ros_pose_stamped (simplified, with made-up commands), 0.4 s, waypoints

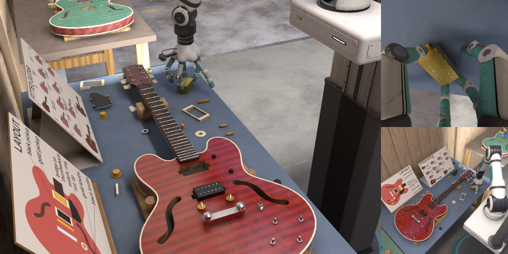R 399 -386 35, 0 -1 -100, -68 -73 1, 61, tips 0 -56 147, 53 -17 147, 16 25 149, -16 25 150, -111 -36 130. Base. Camera 898 970 802, -29 -77 -56, -93 37 -3
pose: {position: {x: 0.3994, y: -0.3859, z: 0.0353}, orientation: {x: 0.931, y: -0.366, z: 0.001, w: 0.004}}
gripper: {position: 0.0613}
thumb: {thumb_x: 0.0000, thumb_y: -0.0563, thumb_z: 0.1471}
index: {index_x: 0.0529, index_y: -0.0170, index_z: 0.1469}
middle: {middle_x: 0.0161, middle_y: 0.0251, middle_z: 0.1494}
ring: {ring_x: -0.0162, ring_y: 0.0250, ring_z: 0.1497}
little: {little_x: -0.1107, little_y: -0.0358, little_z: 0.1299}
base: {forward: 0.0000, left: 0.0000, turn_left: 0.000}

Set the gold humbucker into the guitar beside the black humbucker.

pose: {position: {x: 0.4030, y: -0.3773, z: 0.0713}, orientation: {x: 0.931, y: -0.366, z: 0.000, w: -0.003}}
gripper: {position: 0.0463}
thumb: {thumb_x: 0.0000, thumb_y: -0.0456, thumb_z: 0.1456}
index: {index_x: 0.0526, index_y: -0.0168, index_z: 0.1469}
middle: {middle_x: 0.0161, middle_y: 0.0196, middle_z: 0.1483}
ring: {ring_x: -0.0161, ring_y: 0.0179, ring_z: 0.1482}
little: {little_x: -0.1119, little_y: -0.0359, little_z: 0.1296}
base: {forward: 0.0000, left: 0.0001, turn_left: 0.001}
